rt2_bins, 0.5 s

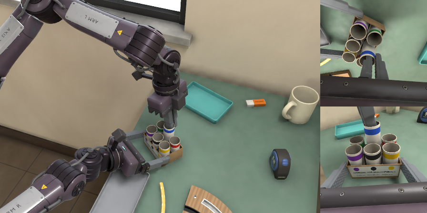R 495 419 35, 43 84 -34, 89 -46 0, 101. L 521 473 93, 17 -3 -98, 17 99 0, 5. Camera 795 -138 855, -31 62 -72, 88 47 2

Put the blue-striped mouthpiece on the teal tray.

0 128 128 128 128 128 128 28 128 128 163 128 128 128 242
